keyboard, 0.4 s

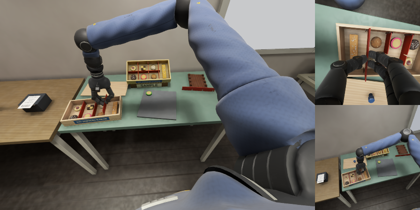R -330 543 554, -9 99 -6, -98 -9 -16, 0, tips 0 -11 175, 15 9 177, -15 9 178. Base. Camera 632, 0 72 69, 100 0 0

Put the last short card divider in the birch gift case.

> f6
